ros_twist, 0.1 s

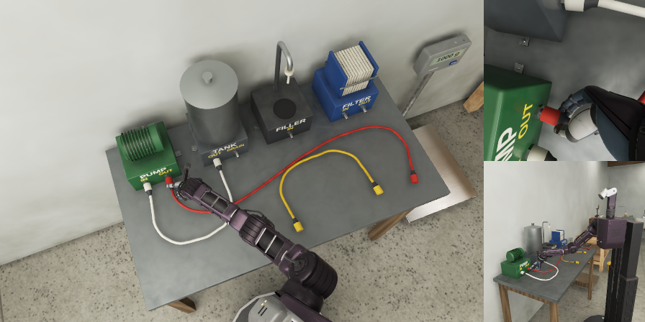R 662 -262 48, 88 24 -41, -31 -35 -88, 15, tips 11 27 104, 20 57 106, 7 52 105, -9 36 47, -18 35 43. Base. Camera 114 37 1488, 24 -33 -91, -85 -52 -3

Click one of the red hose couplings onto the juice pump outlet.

twist: {linear: {x: 0.025, y: -0.012, z: 0.000}, angular: {x: 0.00, y: 0.00, z: 0.00}}
gripper: {position: 0.000}
thumb: {thumb_x: 0.000, thumb_y: 0.000, thumb_z: 0.000}
index: {index_x: 0.000, index_y: 0.000, index_z: 0.000}
middle: {middle_x: 0.000, middle_y: 0.000, middle_z: 0.000}
ring: {ring_x: 0.000, ring_y: 0.000, ring_z: 0.000}
little: {little_x: 0.000, little_y: 0.000, little_z: 0.000}
cmd_vel: {linear: {x: 0.000, y: 0.000}, angular: {z: 0.00}}
